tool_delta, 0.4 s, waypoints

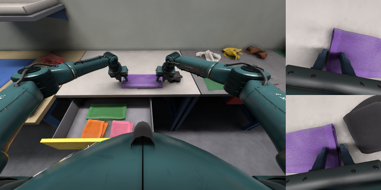R 124 481 545, -16 94 31, 99 15 5, 36. L -136 480 544, 15 94 31, 99 -15 -4, 37. Base. Head 0 50. Camera 1307, 0 77 64, 100 0 0

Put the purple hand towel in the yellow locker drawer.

R499500508 L499501508 B500500500
